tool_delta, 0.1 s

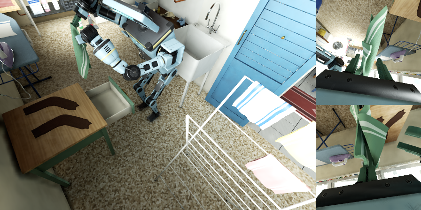R -499 571 1025, -55 71 -44, 63 -1 -78, 3. L -424 623 934, -48 63 61, -77 1 -63, 49. Base. Camera 1806, 8 81 59, 100 -10 0

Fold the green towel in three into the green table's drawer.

R500500500500500500497 L501503505505495501497 B500500500
